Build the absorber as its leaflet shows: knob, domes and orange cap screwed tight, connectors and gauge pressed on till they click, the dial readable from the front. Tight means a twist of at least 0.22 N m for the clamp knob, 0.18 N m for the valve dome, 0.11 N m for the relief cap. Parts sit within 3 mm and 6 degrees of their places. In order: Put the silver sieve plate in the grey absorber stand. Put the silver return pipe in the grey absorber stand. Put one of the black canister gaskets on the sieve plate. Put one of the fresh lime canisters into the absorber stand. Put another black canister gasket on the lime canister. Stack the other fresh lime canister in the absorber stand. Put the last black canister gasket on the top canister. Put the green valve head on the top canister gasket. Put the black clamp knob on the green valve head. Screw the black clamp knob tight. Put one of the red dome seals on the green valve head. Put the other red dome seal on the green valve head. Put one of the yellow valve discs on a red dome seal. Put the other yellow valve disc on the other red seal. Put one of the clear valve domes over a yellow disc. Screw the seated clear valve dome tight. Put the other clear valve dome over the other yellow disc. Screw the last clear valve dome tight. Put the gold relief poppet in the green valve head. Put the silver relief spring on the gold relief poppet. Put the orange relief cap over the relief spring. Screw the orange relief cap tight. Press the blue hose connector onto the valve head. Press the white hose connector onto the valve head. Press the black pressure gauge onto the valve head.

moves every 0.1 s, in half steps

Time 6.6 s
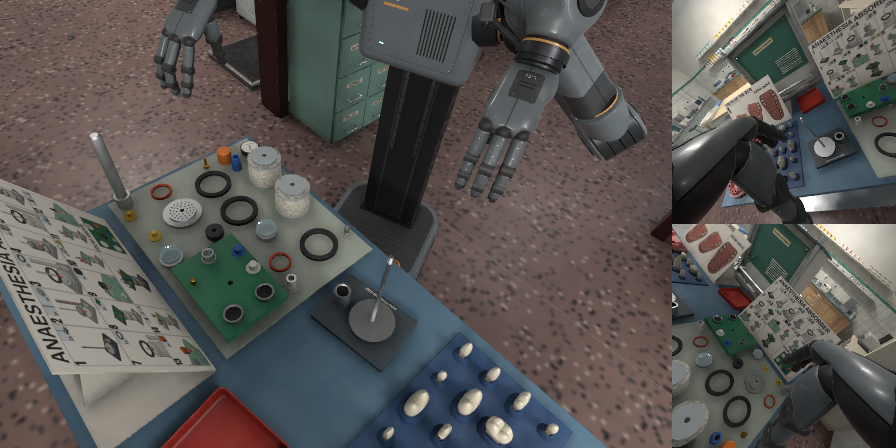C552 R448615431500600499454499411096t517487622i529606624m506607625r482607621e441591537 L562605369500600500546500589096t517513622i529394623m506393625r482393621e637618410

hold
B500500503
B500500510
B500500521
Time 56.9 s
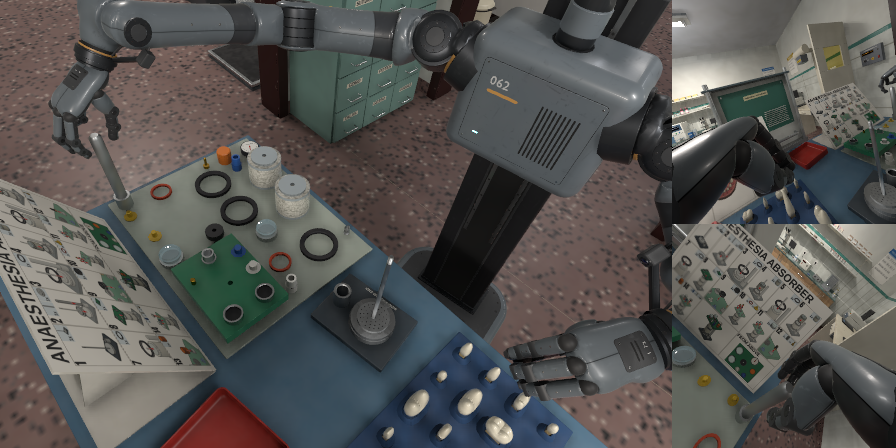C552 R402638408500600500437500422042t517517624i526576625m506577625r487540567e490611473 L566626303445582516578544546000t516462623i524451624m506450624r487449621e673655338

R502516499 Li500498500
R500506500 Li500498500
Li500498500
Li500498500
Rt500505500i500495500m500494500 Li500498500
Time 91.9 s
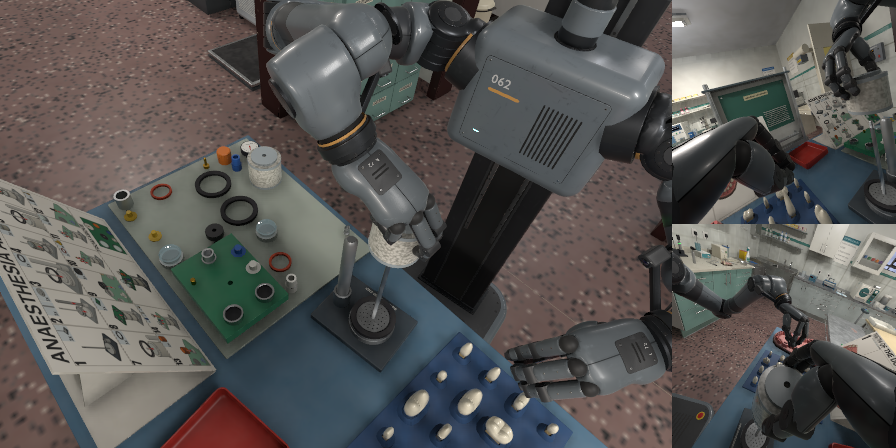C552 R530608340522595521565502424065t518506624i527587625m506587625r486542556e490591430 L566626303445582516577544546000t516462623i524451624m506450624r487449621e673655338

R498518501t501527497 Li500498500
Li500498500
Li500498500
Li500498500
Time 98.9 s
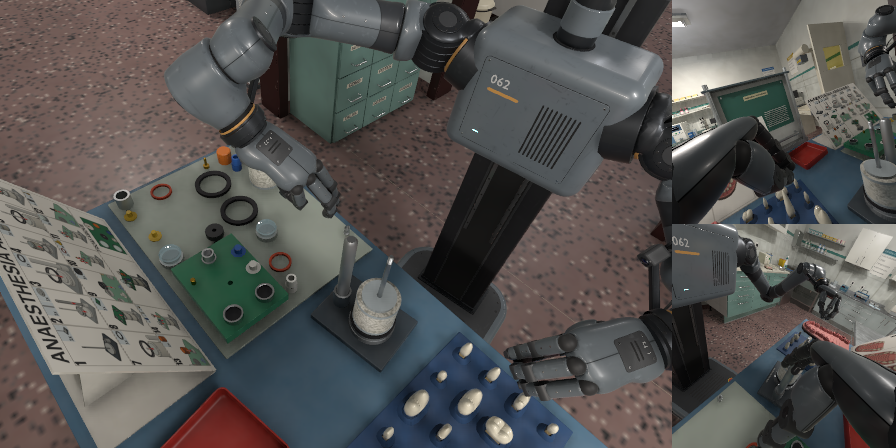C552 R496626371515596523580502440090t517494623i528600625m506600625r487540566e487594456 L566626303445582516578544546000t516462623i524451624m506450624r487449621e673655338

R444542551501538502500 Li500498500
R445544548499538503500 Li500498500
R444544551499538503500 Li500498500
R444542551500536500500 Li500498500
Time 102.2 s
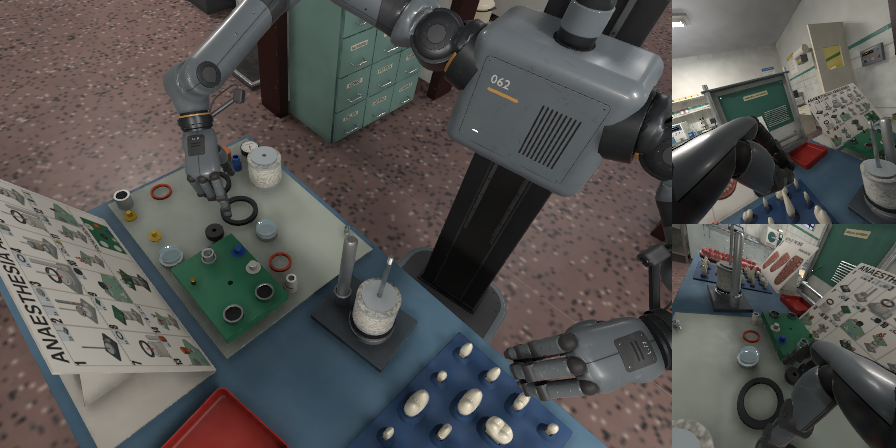C552 R456666406524597502499502400072t517487622i529606624m506544578r487540566e498588489 L566626303445582516578544546000t516462623i524451624m506450624r487449621e673655338

Rt500507502i500495502 Li500498500
R504504500t500505501 Li500498500
R512512501t500505501m500500499 Li500498500
R516526501t500504501i500498501 Li500498500
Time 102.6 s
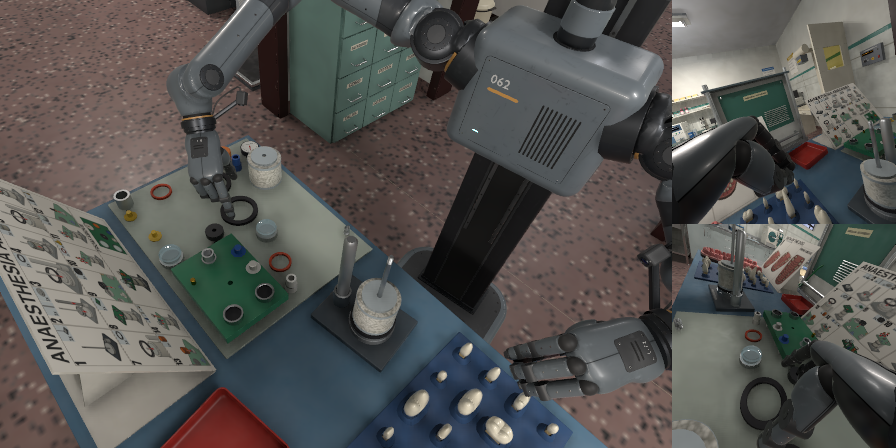C552 R458668406524597502499502400064t517492623i529601625m506544575r487540566e499588489 L566626303445582516578544546000t516462623i524451624m506450624r487449621e673655338

R518536500t500501501i500498500 Li500498500
R513540500i500498500 Li500498500
R504538500e494506492 Li500498500
R500532500 Li500498500
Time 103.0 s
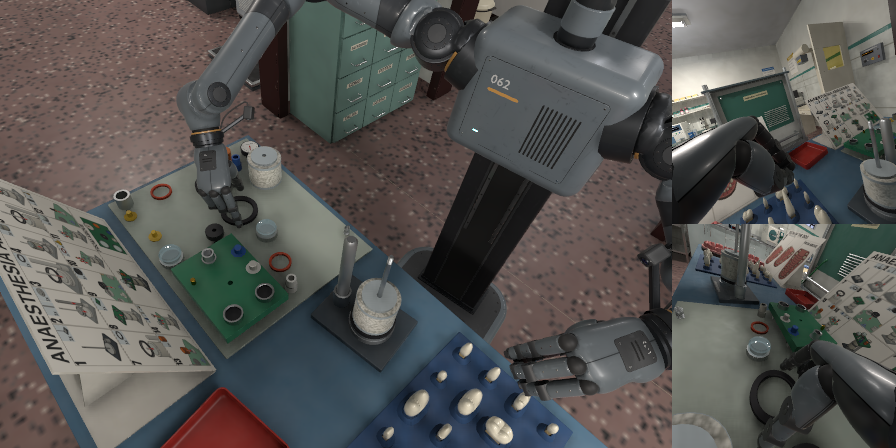C552 R460677406524597502499502400060t517493624i528595627m506544575r487540566e498590488 L566626303445582516578544546000t516462623i524451624m506450624r487449621e673655338

R499520498 Li500498500
R501512502 Li500498500
Ri501506498 Li500498500
Rt500505501i500501500m500500499 Li500498500
Rt500510502i500496501m500500497r500500497 Li500498500
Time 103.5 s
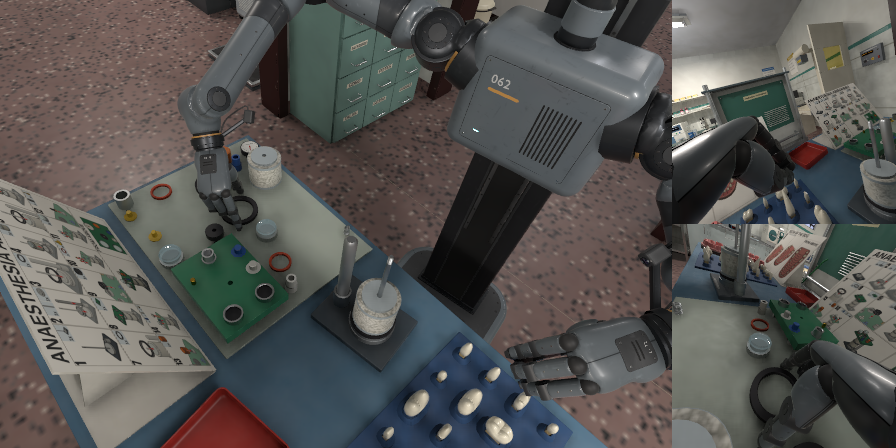C552 R460679406524597502499502400059t517494624i528596627m506544575r487540566e497591487 L566626303445582516577544546000t516462623i524451624m506450624r487449621e673655338

Rt500513502i500492501 Li500498500
Rm500500497r500500497 Li500498500
Ri500494501m500500497r500500497 Li500498500
R501506502t500505500i500497500m500500497r500500497 Li500498500
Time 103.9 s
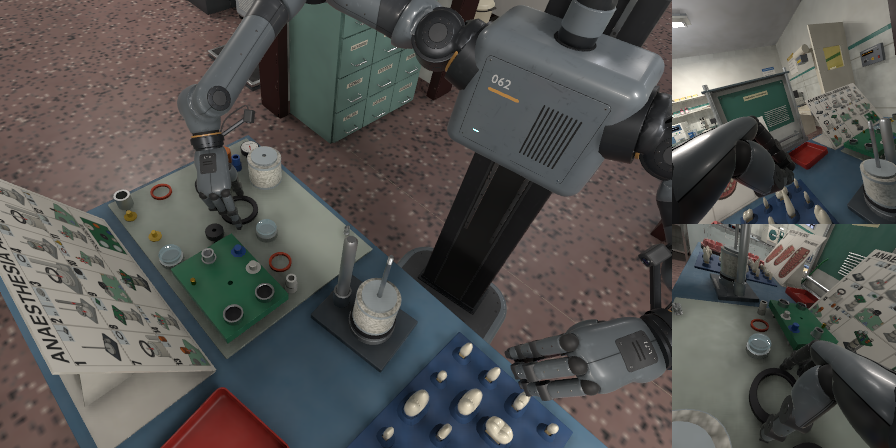C552 R460678406524597502499502400051t517501625i528593627m506544571r487541563e497591487 L566626303445582516577544546000t516462623i524451624m506450624r487449621e673655338

R500504500t500501500i501500500m500500497 Li500498500
R502502499t500503500i500498500m500500497r500500497 Li500498500
Rt500504500i500496500m500500497 Li500498500
Rm500500497r500501497 Li500498500
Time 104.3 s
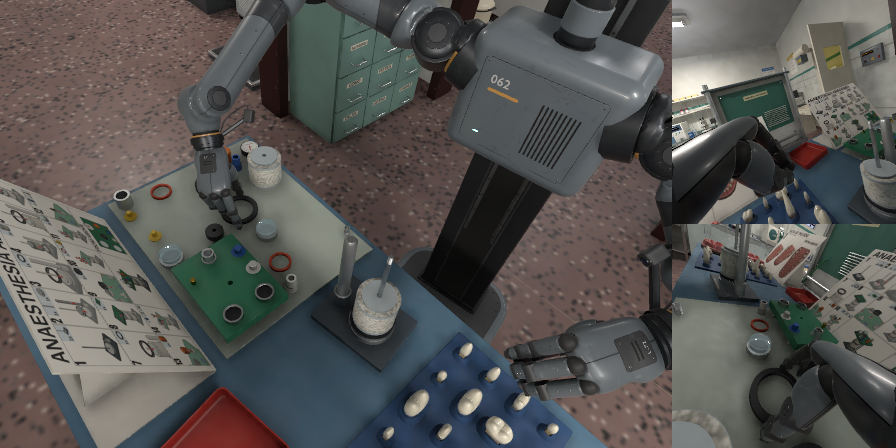C552 R460678406524597502499502400051t517501625i528593627m506544567r487541559e497591488 L566626303445582516578544546000t516462623i524451624m506450624r487449621e673655338

Rm500500497 Li500498500
Rt500505500i500496500 Li500498500
Ri500495500m500501498r500501499 Li500498500
Rt500506500 Li500498500
R500496500i500494500r500501499 Li500498500
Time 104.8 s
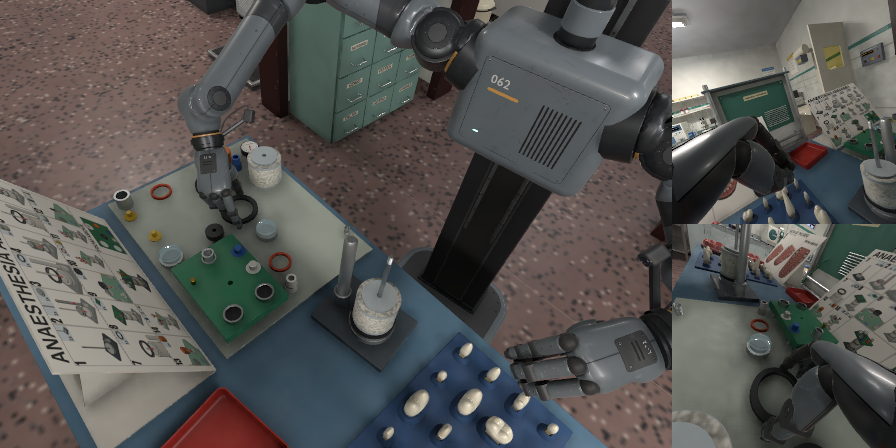C552 R460678406524597502499502400051t517501624i528592626m506545564r487542557e497591488 L566626303445582516578544546000t516462623i524451624m506450624r487449621e673655338

R500488500t500507500 Li500498500
R500474500i500493500 Li500498500
R500460500t501508500 Li500498500
R500458500 Li500498500
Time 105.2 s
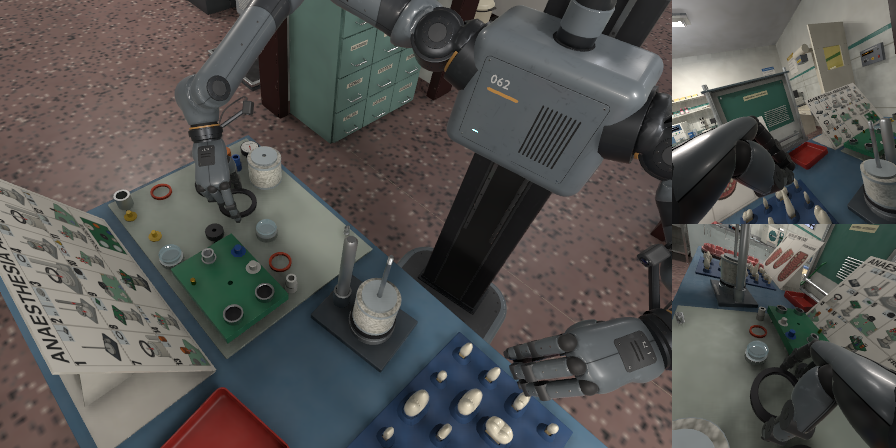C552 R460672406524597502499502400050t516502624i528592625m506545563r486543556e498588489 L566626303445582516578544546000t516462623i524451624m506450624r487449621e673655338

R500468500t501509500i499492500 Li500498500
R500482500 Li500498500
Li500498500
R500498500 Li500498500
Li500498500
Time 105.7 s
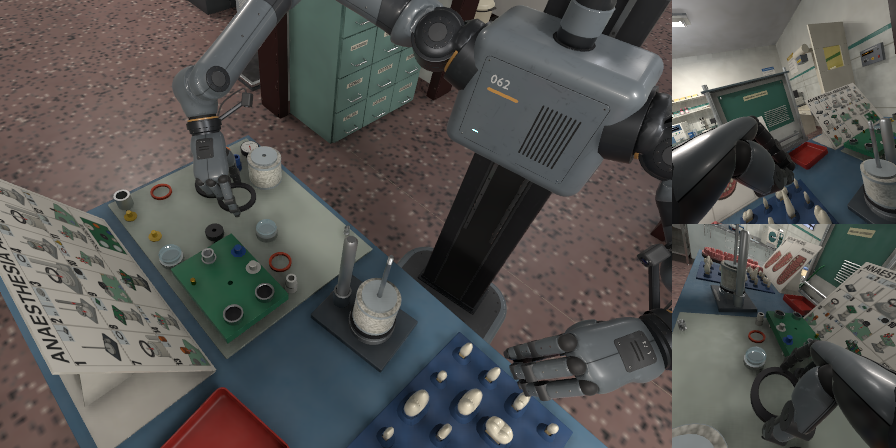C552 R460668406524597502499502400049t516503623i528592625m506545563r486543556e499586489 L566626303445582516578544546000t516462623i524451624m506450624r487449621e673655338

Li500498500
R500490500t502508501i499491501 Li500498500
R502476499 Li500498500
R509454491 Li500498500
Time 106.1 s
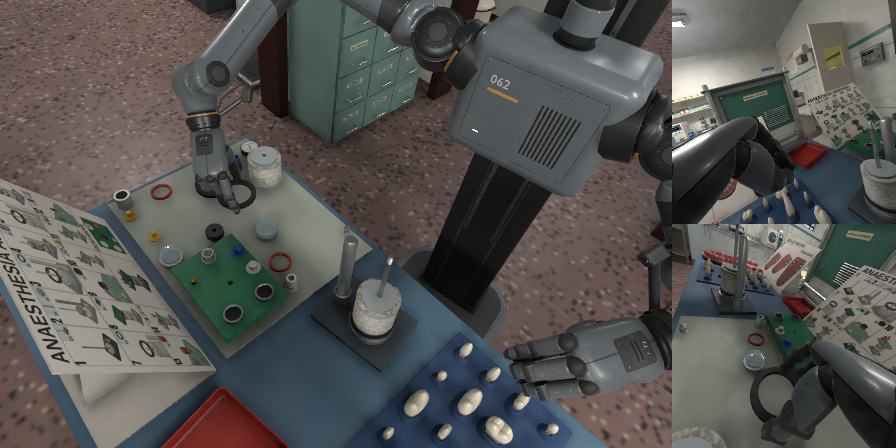C552 R460665405524597502499502400050t517502624i528592625m506545563r486543556e500586490 L566626303445582516578544546000t516462623i524451624m506450624r487449621e673655338

R518436483500498500500 Li500498500
R537432465500494500500 Li500498500
R553434448500492500500 Li500498500
R564440439502490499500 Li500498500
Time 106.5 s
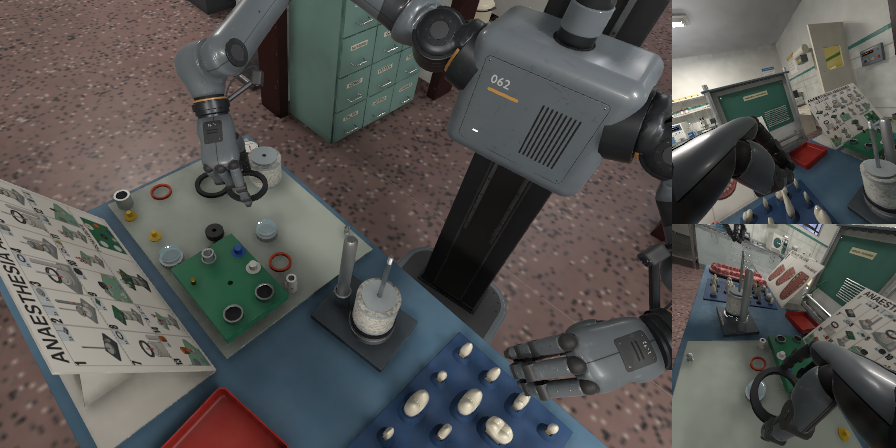C552 R470650397524597503504502400050t517502624i528591625m506545563r486543556e502582491 L566626303445582516578544546000t516462623i524451624m506450624r487449621e673655338

R567442435502488499500 Li500498500
R567444435500488500500 Li500498500
R566444438500490500500 Li500498500
R566444438500490500500 Li500498500
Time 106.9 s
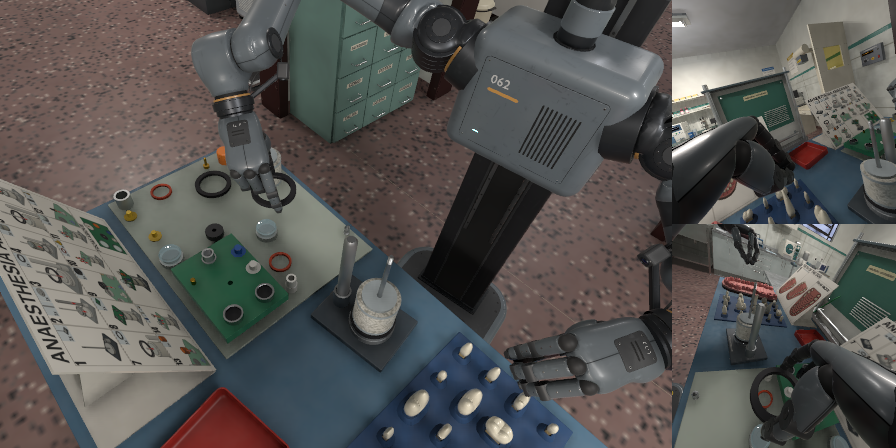C552 R482640385524597506511503401050t517502624i528591625m506545563r486543556e499583487 L566626303445582516578544546000t516462623i524451624m506450624r487449621e673655338

R567444435500490500500 Li500498500
R567444435500490500500 Li500498500
R567444435500488500500e473512447 Li500498500
R567448435500488500500 Li500498500
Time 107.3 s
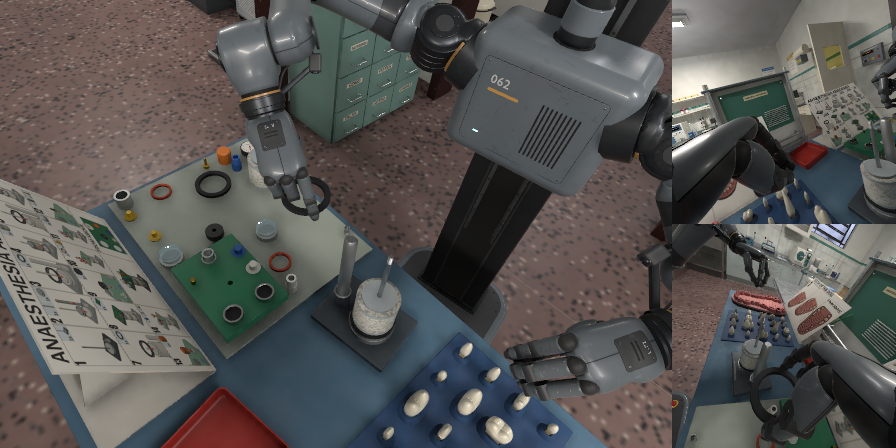C552 R499626369522597509520504402050t517502624i528591625m506545563r486543556e493587478 L566626303445582516578544546000t516462623i524451624m506450624r487449621e673655338

R570452434500490500500 Li500498500
R574462432500490500500 Li500498500
R575472429500490500500 Li500498500
R576484427499488498500e487510411 Li500498500
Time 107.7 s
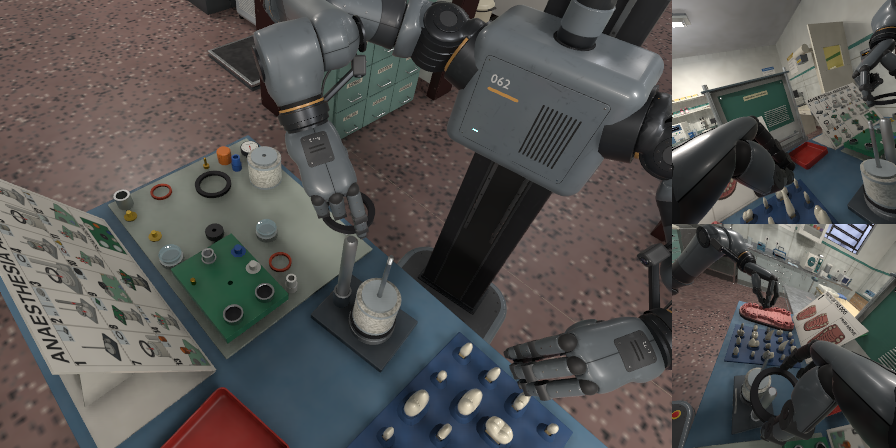C552 R515618354522597511528505404050t517502624i528591625m506545563r486543556e488590460 L566626303445582516578544546000t516462623i524451624m506450624r487449621e673655338

R576494427499490498500e494506412 Li500498500
R569514436500492500500e499508423 Li500498500
R555538452498492501500 Li500498500
R531568472 Li500498500
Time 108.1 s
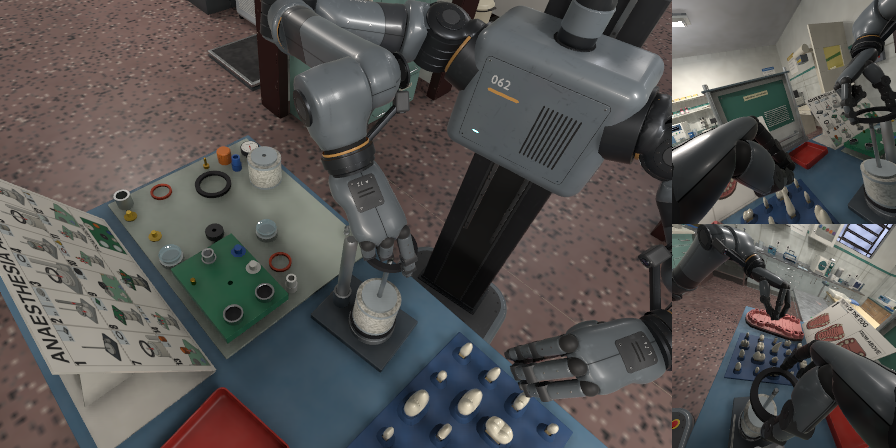C552 R528623341521597513535505406050t517502624i528591625m506545563r486543556e487592443 L566626303445582516577544546000t516462623i524451624m506450624r487449621e673655338

R509592491 Li500498500
R501602502 Li500498500
R499592503 Li500498500
R501570502 Li500498500
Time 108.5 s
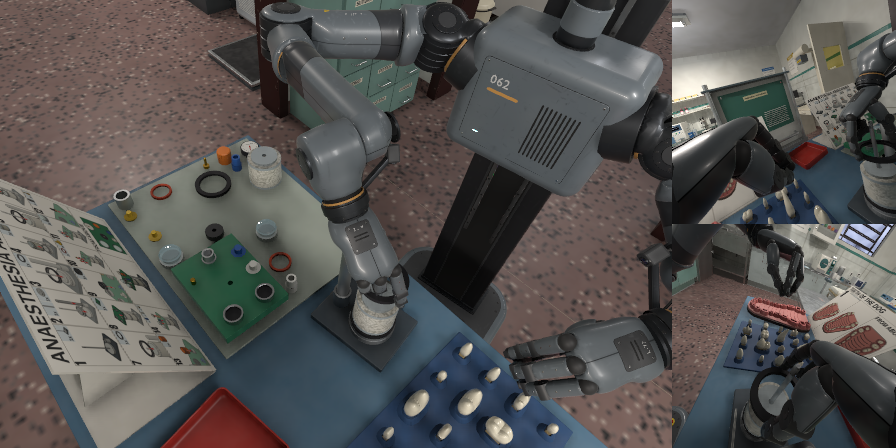C552 R528644340521597513534505406050t517502624i528591625m506545563r486543556e487601443 L566626303445582516578544546000t516462623i524451624m506450624r487449621e673655338

R501546502 Li500498500
R500522500 Li500498500
Li500498500
Li500498500
Li500498500
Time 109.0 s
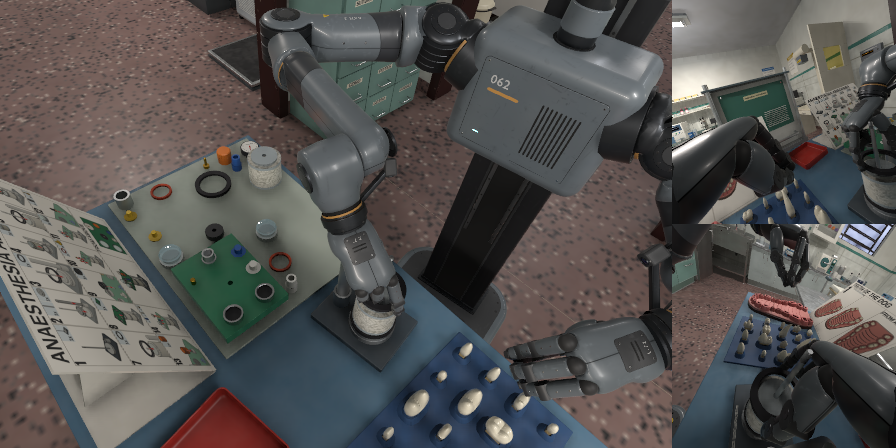C552 R529649340521597512534504406050t517502624i528591625m506545563r486543556e487604444 L566626303445582516578544546000t516462623i524451624m506450624r487449621e673655338

Li500498500
Li500498500
Li500498500
Li500498500
Li500498500
R500504500 Li500498500
R499512498 Li500498500
R501518497e500502500 Li500498500
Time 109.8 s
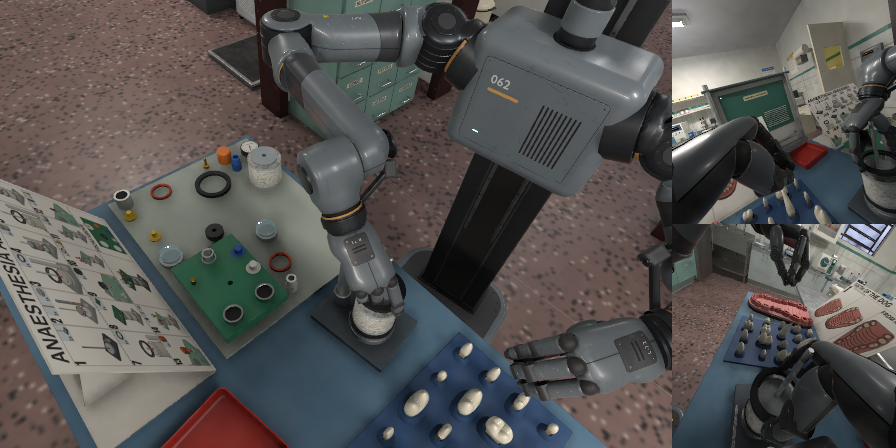C552 R528650340521597512534504406050t517502624i528591625m506545563r486543556e487604444 L566626303445582516578544546000t516462623i524451624m506450624r487449621e673655338

R501518497499500498500e500502500 Li500498500
R499516498 Li500498500
R498514501 Li500498500
R499506498t503509500 Li500498500
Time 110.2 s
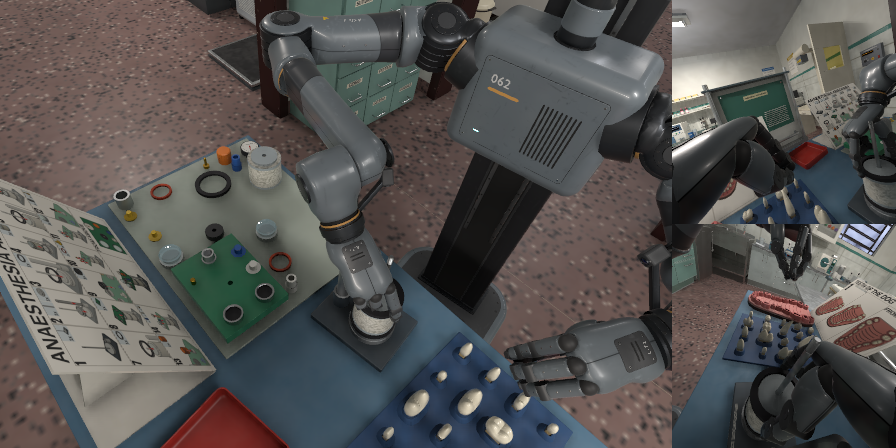C552 R528653340521597512534504406050t517502624i528591625m506545563r486543556e487605443 L566626303445582516578544546000t516462623i524451624m506450624r487449621e673655338

R499504498 Li500498500
R501502497 Li500498500
R504500498 Li500498500
R504500503t500509501 Li500498500
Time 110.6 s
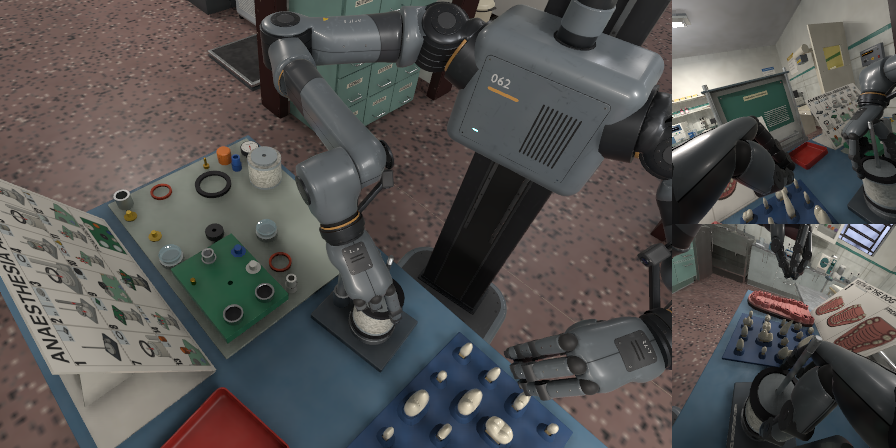C552 R528654339522597512534504406050t519502623i528591625m506545563r486543556e487605443 L566625303445582516578544546000t516462623i524451624m506450624r487449621e673655338

R503502505 Li500498500
R500502504 Li500498500
R498500505 Li500498500
R496500502 Li500498500
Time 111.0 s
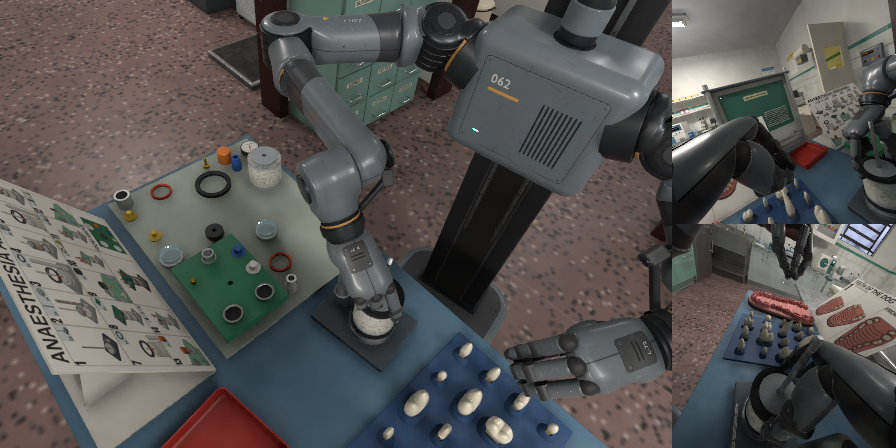C552 R529653340522597512534504406049t517503624i528592625m506545563r486543556e487605444 L566626303445582516578544546000t516462623i524451624m506450624r487449621e673655338

R495502498 Li500498500
R497500499 Li500498500
R502500499 Li500498500
Li500498500
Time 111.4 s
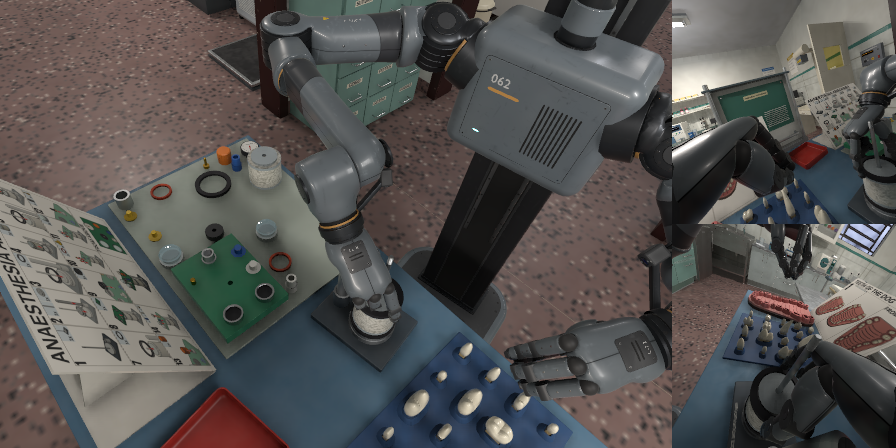C552 R528653340522597512534504406050t518502624i528592625m506545563r486543556e487605444 L566626303445582516577544546000t516462623i524451624m506450624r487449621e673655338

Li500498500
Li500498500
Li500498500
Rt501507500i499492500 Li500498500
Rt500503500i499497500 Li500498500
Rt500499500i500501500 Li500498500
Ri500502500 Li500498500
Rt500498500i500502500 Li500498500
Rt500498500i500502500 Li500498500
Rt500495500i500504500m500500501 Li500498500
Rt500493500i500505500m500499505r500499505 Li500498500
Rm500498507r500497506 Li500498500
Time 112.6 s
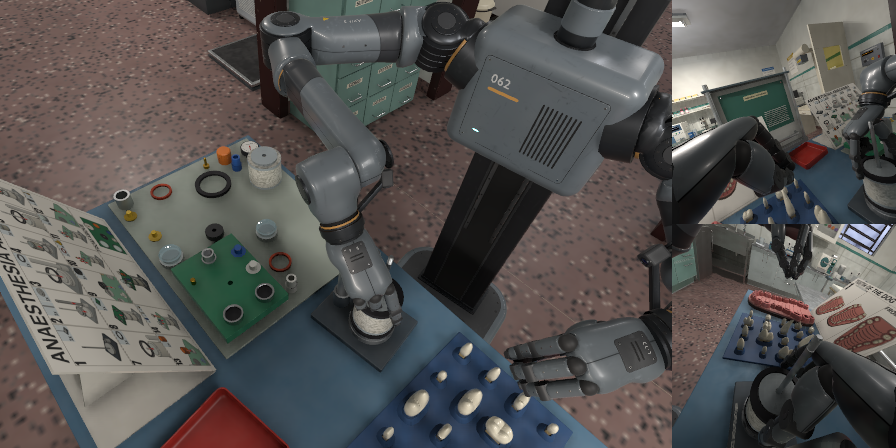C552 R528654340521597512534504406057t517497624i528597625m506545564r486543556e487605444 L566626303445582516578544546000t516462623i524451624m506450624r487449621e673655338

Ri500502500m500499508r500498508 Li500498500
Rm500500506 Li500498500
R500492500m500501504r500500504 Li500498500
R500482500 Li500498500
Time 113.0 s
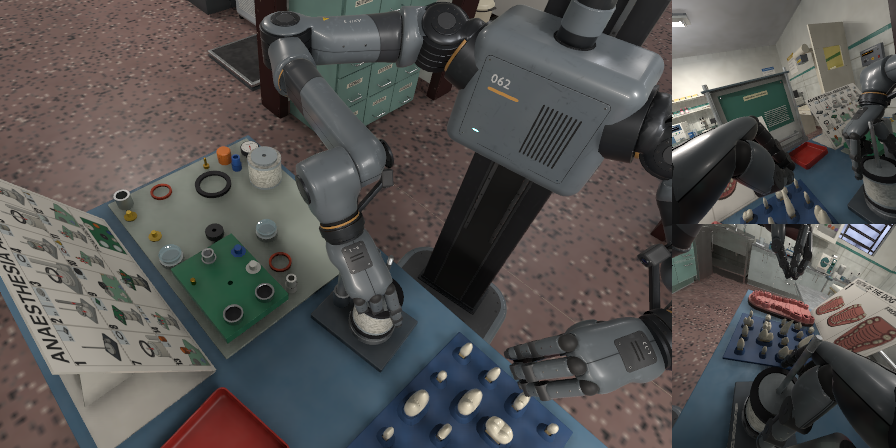C552 R528653340521597512534504406063t517493624i528600625m506543573r487540565e487605444 L566626303445582516578544546000t516462623i524451624m506450624r487449621e673655338

R500464500m500500502 Li500498500
R501446502499502503500t500501500i500499500m500500501r500500501 Li500498500
R501430502495504509500t500504501i500496501r500501500 Li500498500
R503422501492506515500t500501500i500499500r500500501 Li500498500
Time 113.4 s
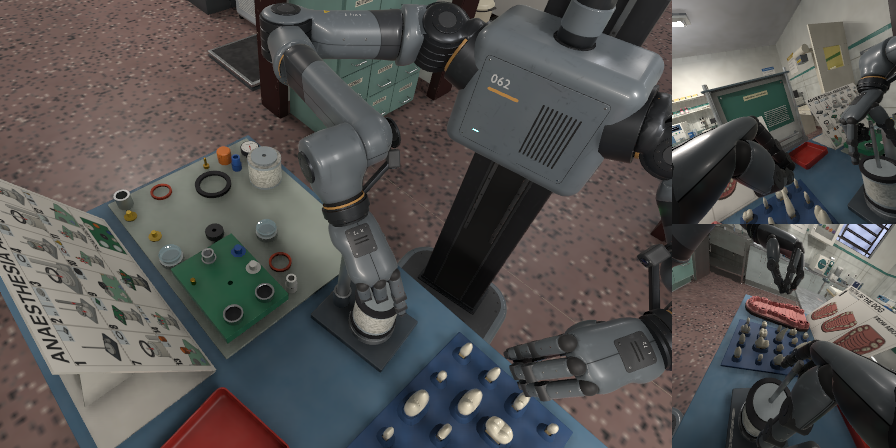C552 R528642340519598510533503406061t517494624i528598625m506544575r487540566e487600444 L566626303445582516578544546000t516462623i524451624m506450624r487449621e673655338

R505430502490508520500e502456508 Li500498500
R505446502489510523500i500502499 Li500498500
R503464501492510519500 Li500498500
R503478501493506514500 Li500498500
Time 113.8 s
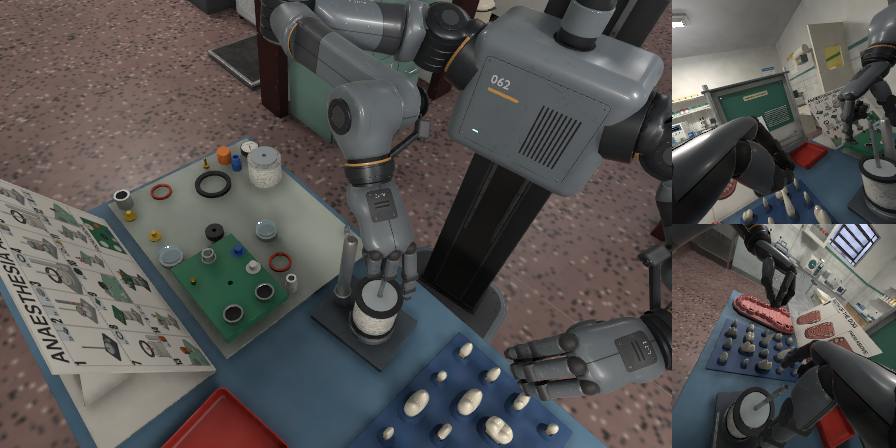C552 R529630340504600502526500403061t517494624i528599625m506544575r487540567e487593446 L566625303445582516577544546000t516462623i524451624m506450624r487449621e673655338

R500490500497504508500 Li500498500
Li500498500
R500500500500500500500 Li500498500
Li500498500
Li500498500
Li500498500
Li500498500
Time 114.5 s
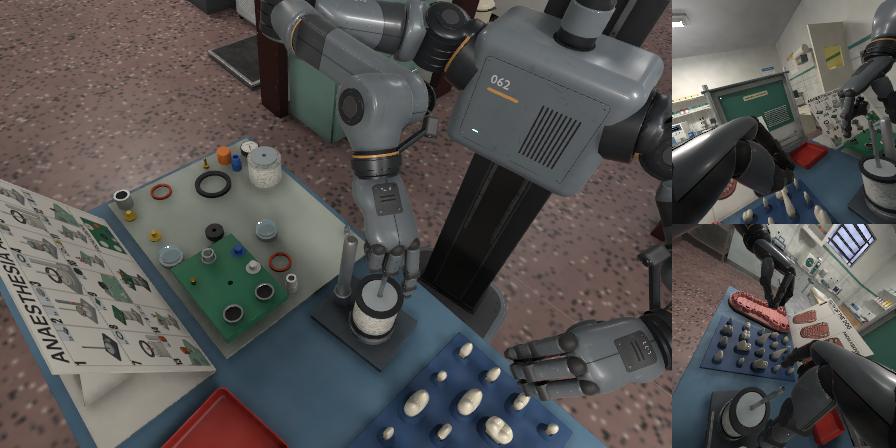C552 R529628340500600500524500403061t517494624i528599625m506544575r487540567e487592446 L566626303445582516578544546000t516462623i524451624m506450624r487449621e673655338

Re498520496 Li500498500
Re497554488 Li500498500
Re499570483 Li500498500e501498502
Re503574479 Li500498500
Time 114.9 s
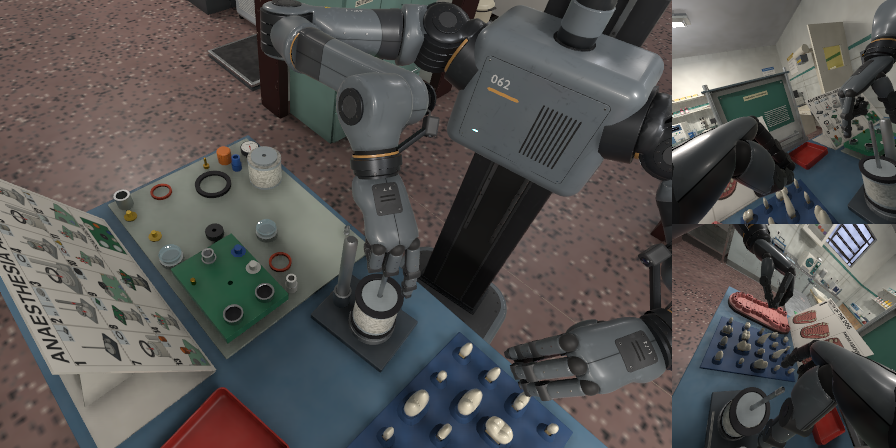C552 R529628340501600500524500403061t517494624i528599625m506544575r487540567e487601444 L566625303445582516578544546000t516462623i524451624m506450624r487449621e673655338

Re508580479 Li500498500
Re514582473 Li500498500
Re519580471 Li500498500
R500500500e521570470 Li500498500
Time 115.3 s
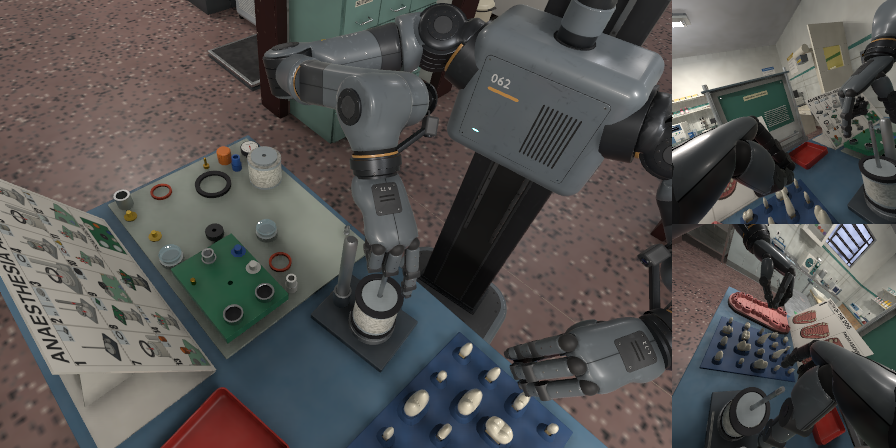C552 R529629340501600500524500403061t517494624i528599625m506544575r487540567e490619439 L566626303445582516578544546000t516462623i524451624m506450624r487449621e673655338

Re514540482 Li500498500
Li500498500
Li500498500
Li500498500
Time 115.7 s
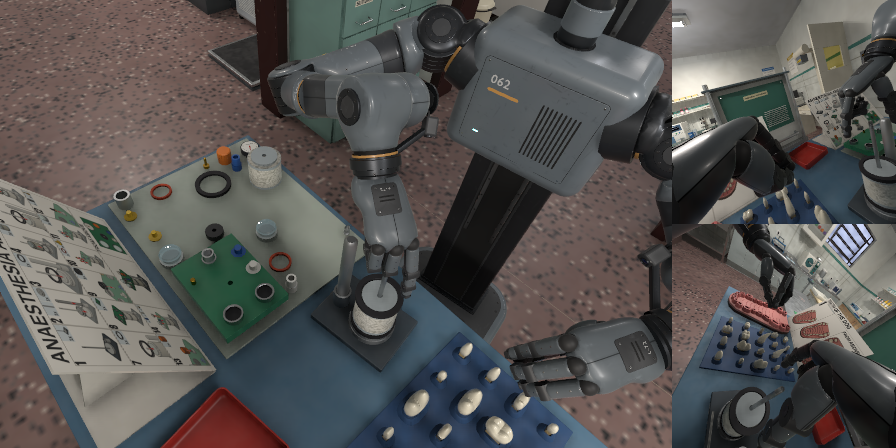C552 R529629340501600500524500403061t517494624i528599625m506544575r487540567e491624436 L566626303445582516578544546000t516462623i524451624m506450624r487449621e673655338

Li500498500
R500496500 Li500498500
R500484500 Li500498500
R495470504 Li500498500
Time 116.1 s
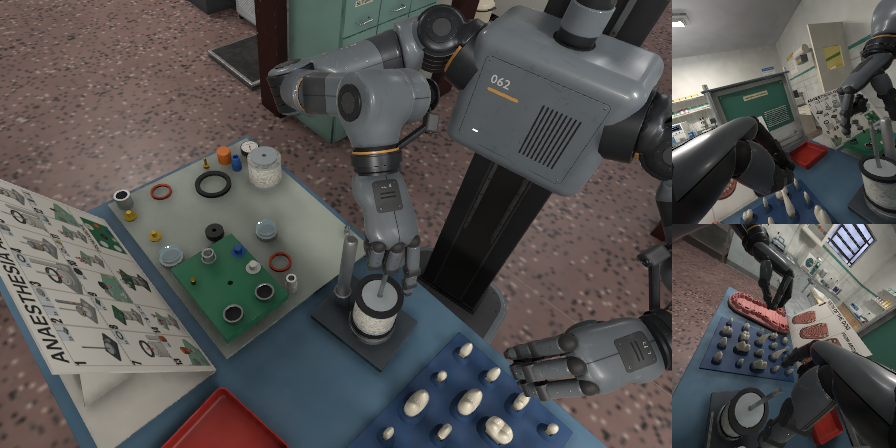C552 R529627340500600500524500403061t517494624i528599625m506544575r487540567e491623436 L566626303445582516578544546000t516462623i524451624m506450624r487449621e673655338

R490458516500502500500 Li500498500
R479460534499504498500 Li500498500
R460476561500508496500 Li500498500
R447494580502510495500 Li500498500
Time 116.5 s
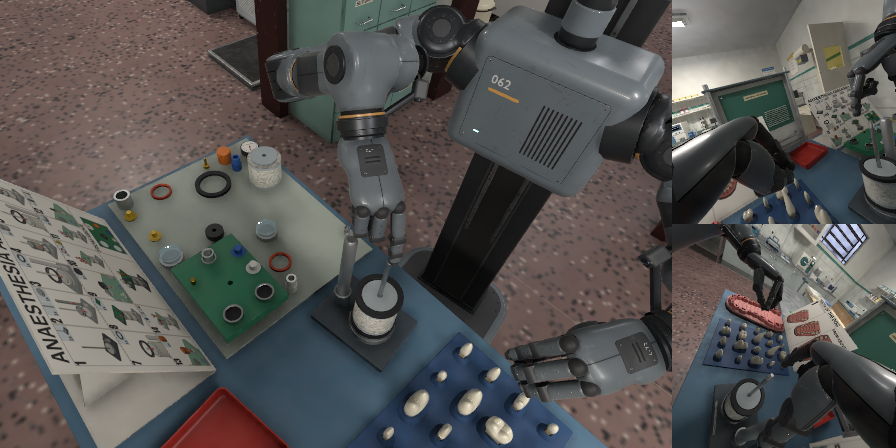C552 R522620350502600500520499402061t517494624i528599625m506544575r487540567e489621442 L566626303445582516577544546000t516462623i524451624m506450624r487449621e673655338

R444504588502510495500 Li500498500
R444508588502510495500e507518599 Li500498500
R445514586502510495500 Li500498500
R446522583502510495500 Li500498500
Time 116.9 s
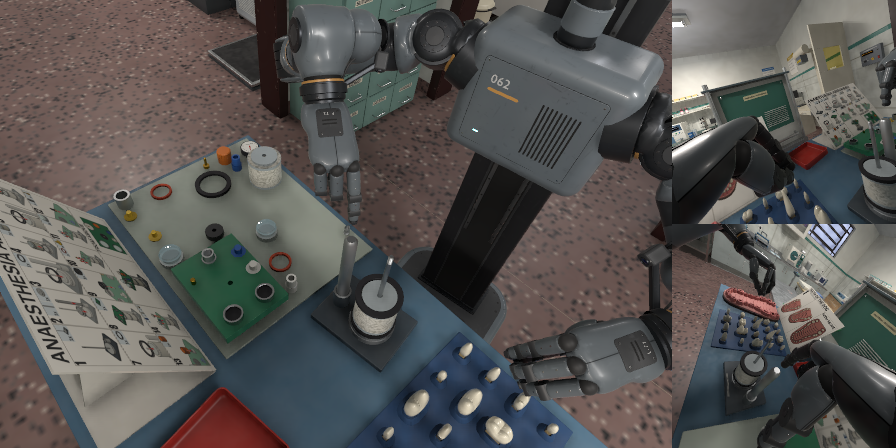C552 R510622369506600500512499401061t517494624i528599625m506544575r487540567e491624464 L566626303445582516578544546000t516462623i524451624m506450624r487449621e673655338

R447530585502510495500 Li500498500
R447538585502510495500 Li500498500
R446542583502510495500 Li500498500
R447544580502510495500e551546562 Li500498500
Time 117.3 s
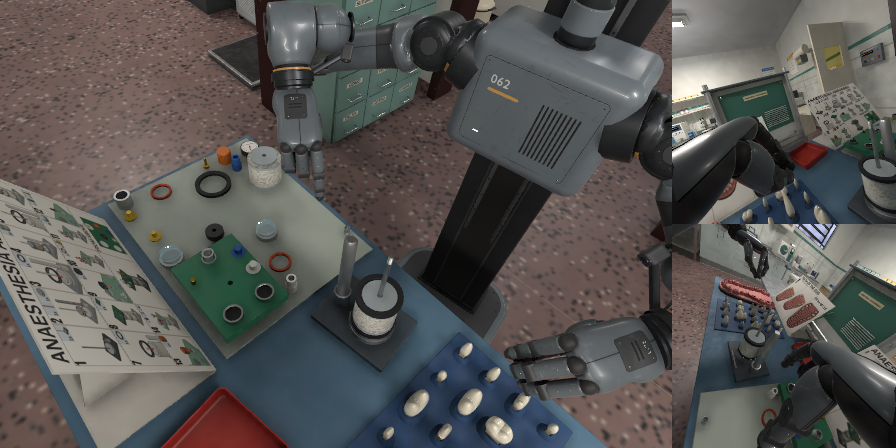C552 R500629385510599499506498400061t517494624i528599625m506544575r487540567e500632483 L566626303445582516578544546000t516462623i524451624m506450624r487449621e673655338

R449544579503510496500 Li500498500
R449544579503510496500 Li500498500
R449544579502510495500 Li500498500
R449546579502510495500 Li500498500
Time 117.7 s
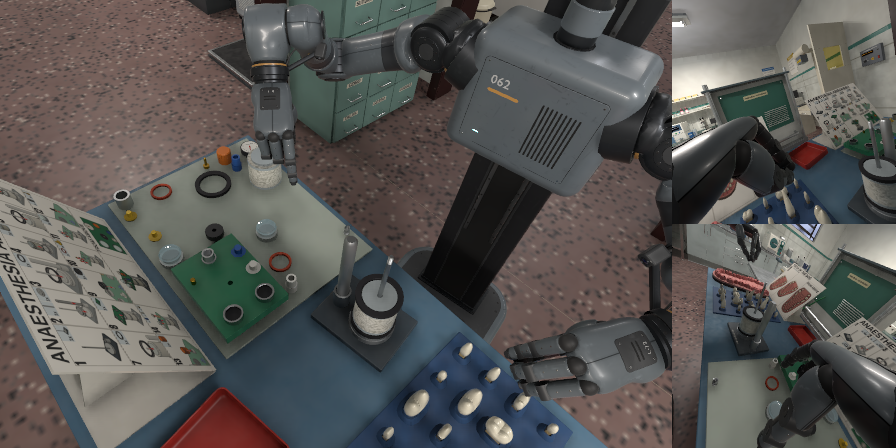C552 R488639404514599498497498400061t517494624i528599625m506544575r487540567e512641494 L566626303445582516578544546000t516462623i524451624m506450624r487449621e673655338

R447546580502512495500 Li500498500
R447546580502512495500 Li500498500
R448546582502510495500 Li500498500
R451544579502510495500 Li500498500
